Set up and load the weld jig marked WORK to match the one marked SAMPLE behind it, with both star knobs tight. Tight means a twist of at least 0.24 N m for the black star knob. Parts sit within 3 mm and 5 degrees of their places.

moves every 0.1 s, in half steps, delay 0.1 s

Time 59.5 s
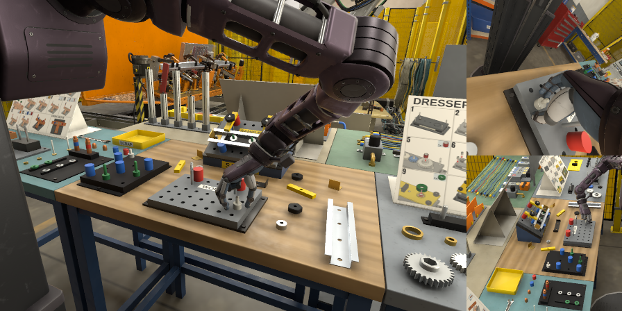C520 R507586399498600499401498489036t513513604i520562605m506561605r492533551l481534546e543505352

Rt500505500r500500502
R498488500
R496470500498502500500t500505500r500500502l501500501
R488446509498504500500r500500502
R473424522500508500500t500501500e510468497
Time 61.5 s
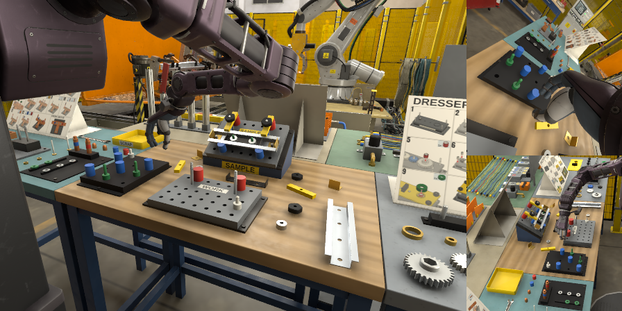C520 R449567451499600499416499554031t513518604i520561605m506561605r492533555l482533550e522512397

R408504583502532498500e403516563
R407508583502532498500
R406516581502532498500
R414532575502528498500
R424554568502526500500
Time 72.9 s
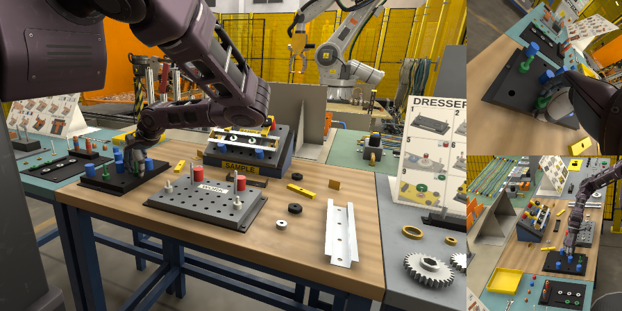C520 R434586443499600500422500563029t512519605i520560605m505560605r492534555l482533550e510527398

Rt500505500i500494500m500495500
Rt500506500i500495500m500495500
Rt500501500i500494500m500495500
Ri500494500m500495500
Rt500507498i500498499m500499499
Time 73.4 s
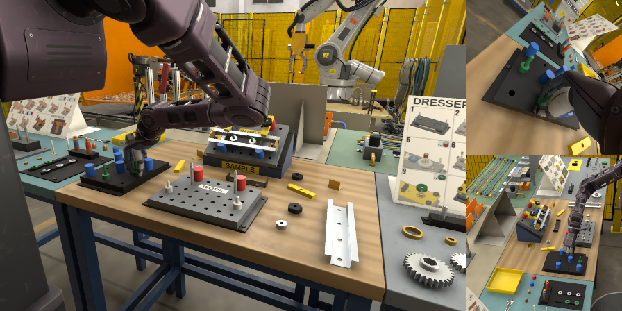C520 R435586443499600500422500563015t512525605i520553606m505553606r492534555l482533550e510526398

Rt501514496i499497498m500498498r500500499l501500499
Rt502520494i499495498m500496498r500500497l501500498
R498496498i499493497m500493497
R498480500i499492497l500500498
R500460498t502516495i498491497r500500498l500500498
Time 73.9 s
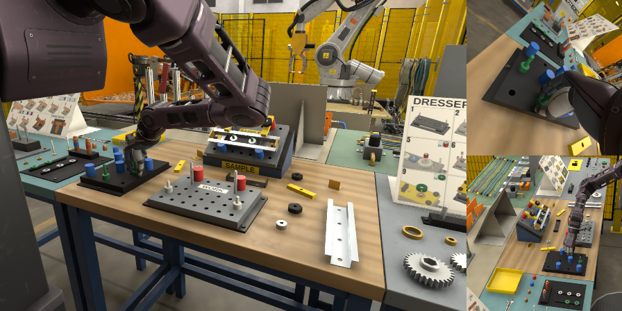C520 R435586443499600500422500563013t512527605i520552606m505552605r492534553l483533548e510526397

R515440487r500500498
R536434472r499500498l500500498
R564446458e570458464
R581468445500500500500t503516495r500500498l500501498e579460442
R593486439
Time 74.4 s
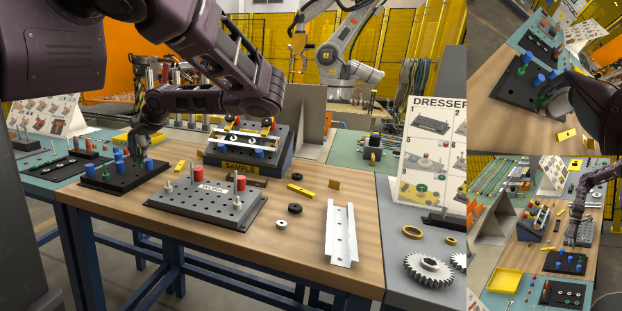C520 R441573439499600500422499563013t512527605i520552605m505552605r492534550l482533545e519520395

R595498437500500500500
R593502437r500501498l500501499
R593504435500500500500
R593502437
R595502437
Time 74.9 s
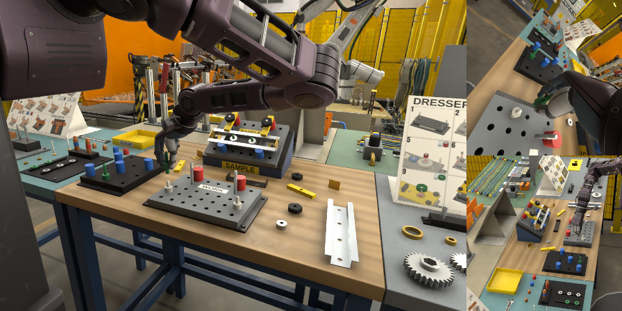C520 R464572424499600501422499563013t513527605i520552605m505552605r492535548l482535543e537511374

R593502439500500502500
R591506441t502516495r499501499l500500499
R579514448
R564522458
R541530474
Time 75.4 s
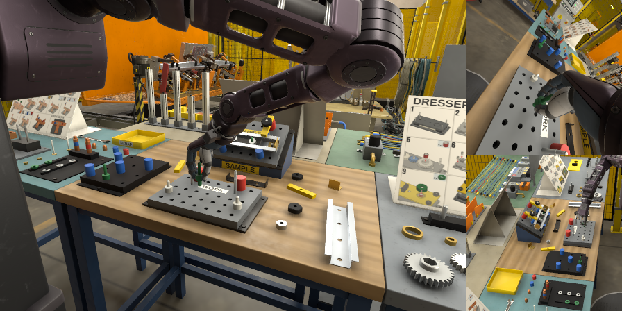C520 R487573409498600502422497563013t513527605i520552605m505552605r491535547l482535543e545499351

R521530487
R506524496e500502506
R500516498
hold
hold
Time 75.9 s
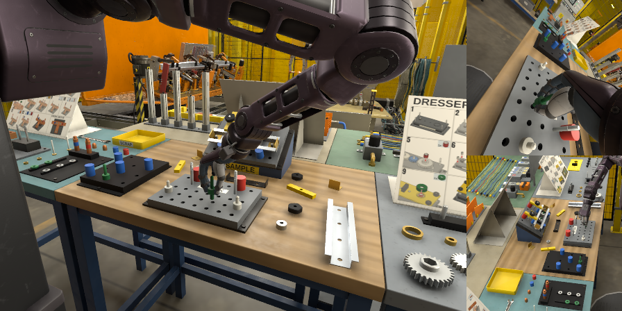C520 R493580405498600501422498563013t513527605i520552605m505552605r491536547l481535542e545498348

hold
hold
R498502500
R500504502498500498500
R500506502
R498506502
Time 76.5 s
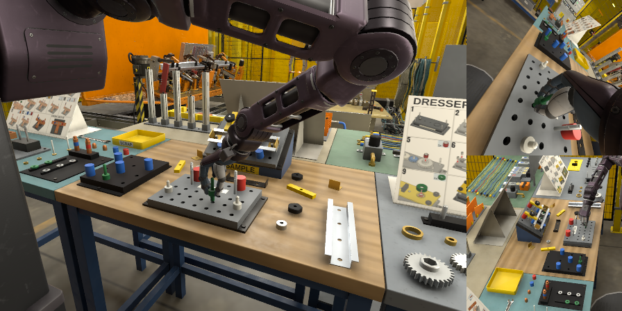C520 R493581405499600501422499563013t513527605i520552605m505552605r491536547l481535542e545498349

R496506500
R496506500
R498508500
R498508500
R498510500
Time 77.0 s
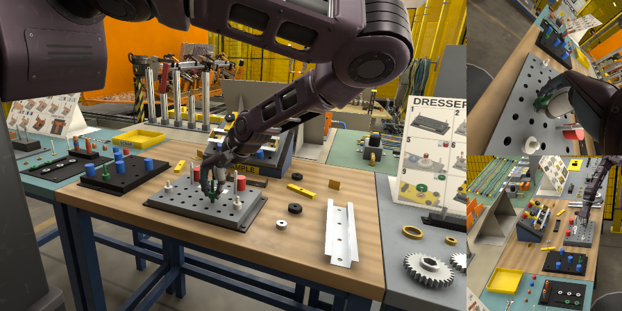C520 R493582405499600500422499563013t513527605i520552605m505552605r491536547l481535542e545499350

R498510500
R498510498
R498508498
R498508500
R498508500
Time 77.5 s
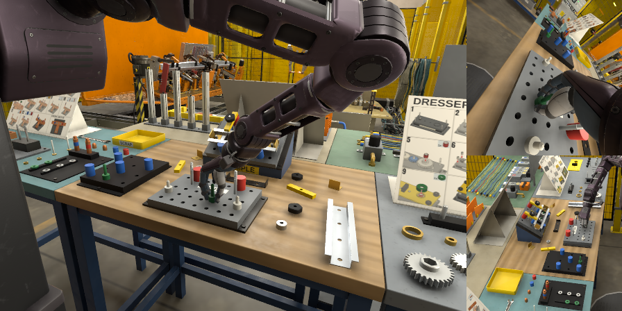C520 R493585405499600500422499563013t513527605i520553606m505552605r491536547l481535542e545501350

hold
hold
hold
Rt500508498i499495499m500496499
Rt499500500i500499500m500499500
Rt500498500i500502500m500502500
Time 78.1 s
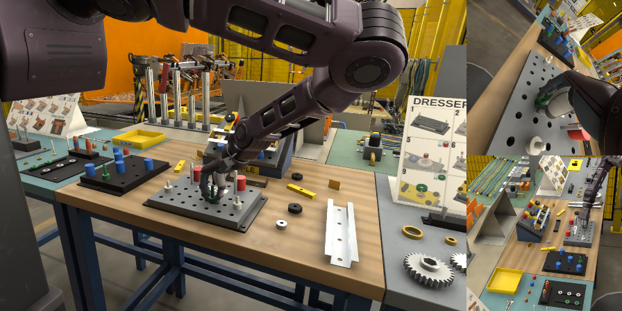C520 R493585405499600500422499563013t513527605i520553606m505553605r491536547l481535542e545501351

Rt500496500i500504500m500504500
Rt500490499i500509499m500510499r500500501l500500501
Rt500490499r500499505l501498504
Rt500491499i500504500m500504500r500499504l500499503
Rt500498500l501499505
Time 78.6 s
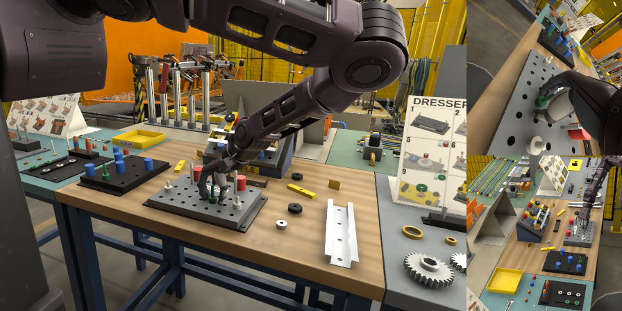C520 R493586405499600500422499563032t512517604i520562605m505562605r491535550l482534545e545501351

Rt500501500r501498503
Rl501499503
R496490500t500502500r500499503l500499502
R496472500
R494446502l500500501
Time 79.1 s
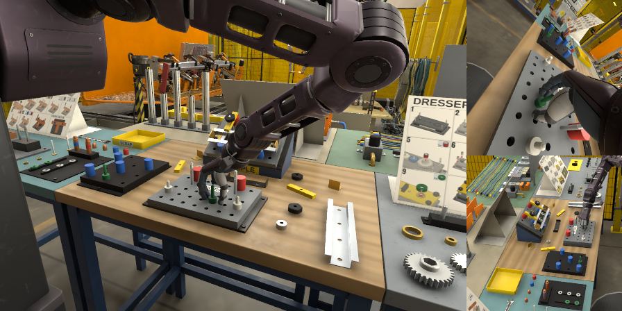C520 R493585405499600500422499563032t513517604i520562606m505561605r492533554l482533550e545501351

R488420505r500501501
R474406509
R461400514
R441408521
R424422530
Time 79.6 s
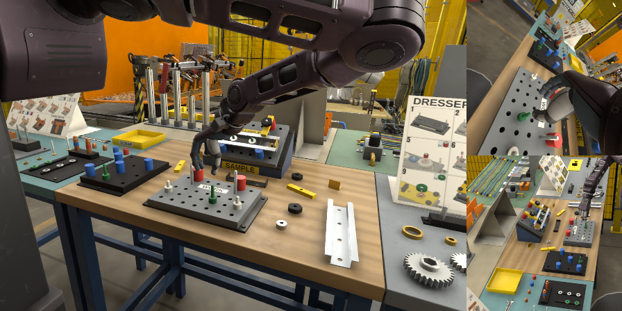C520 R488564407499600501422499563031t513518604i520561606m505561605r492534555l482533550e546495347

R410440537e493510585
R400458540e484518607
R394474542e471532618
R390488542500500500500
R390498542
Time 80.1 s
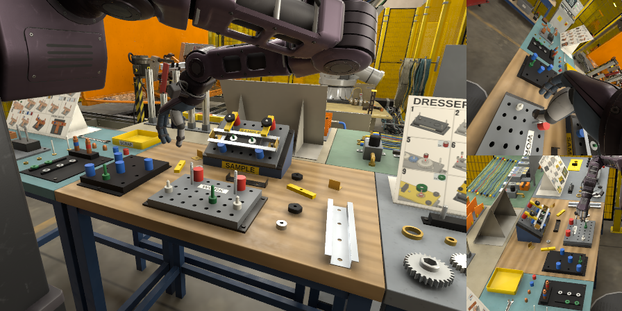C520 R465553416499600500422499563031t513518604i520561606m505561605r492534555l482533550e543498368

R390506542
R390514542
R390520542
R392528542e407542583
R396536540
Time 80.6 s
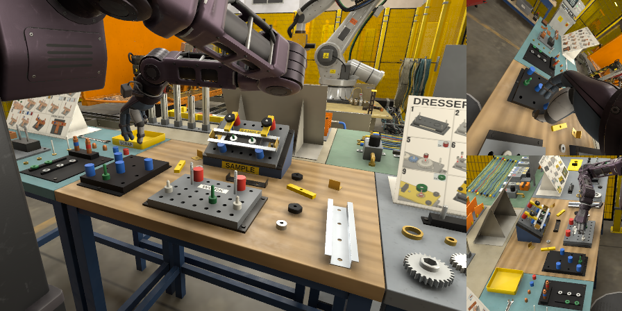C520 R439555427499600500422500563031t513518604i520561606m505561605r492534555l482533550e526510395

R402550538502500498500
R410564533
R425578528
R443590521
R465592512
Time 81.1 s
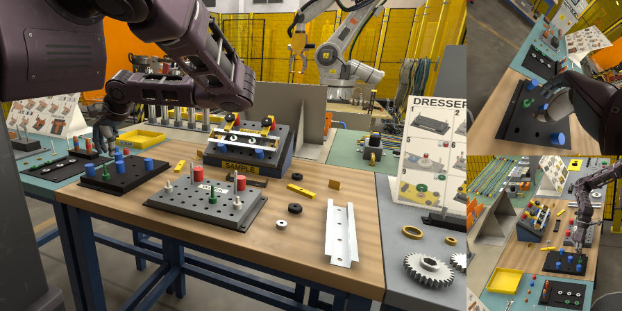C520 R418570435500600500422500563031t513518604i520561606m505561605r492534555l482533550e504521407

R484582505
R496562500e489522487
R502540500e495512490
R500522500
hold
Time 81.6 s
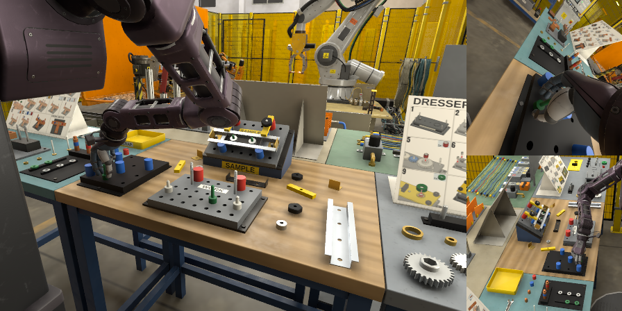C520 R414585437500600500422500563031t513518604i520561606m505561605r492534555l482533550e497529404

hold
hold
R502500500
R504500500
R504500500
hold
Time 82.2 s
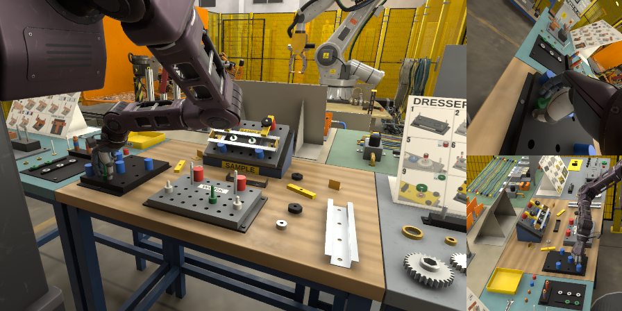C520 R415586437500600500422500563031t513518604i520561606m505561605r492534555l482533550e497529403

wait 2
Rt500504500i500494500m500495500
hold
Rt500504500i500494500m500495500
Rt500503500i500494500m500495500
Rt500503500i500494500m500495500
